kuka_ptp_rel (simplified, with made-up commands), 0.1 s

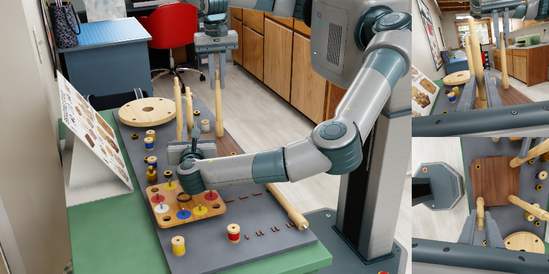R joints 101 23 -88 115 -79 91 15, 496 -39 222, 0 0 -100, 97 -22 0, 19. L joints 67 39 -83 69 -11 75 -105, 630 94 159, -26 -97 0, -97 26 0, 19. Torso joints 735. Base. Camera 917 1204 749, -25 -84 -48, -95 31 -5

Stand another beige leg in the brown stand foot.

R: PTP_REL {A1 0.63, A2 0.10, A3 -0.70, A4 0.42, A5 -0.13, A6 -0.82, A7 12.14}
R: GRIP(0.0)
L: GRIP(0.0)
